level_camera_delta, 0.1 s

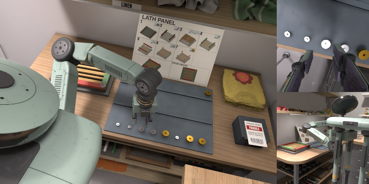R 77 787 489, 0 100 0, 100 0 5, 39. Base. Camera 1682, 6 77 63, 100 -8 0

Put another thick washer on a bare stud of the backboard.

R506510493499500499500 B500500500
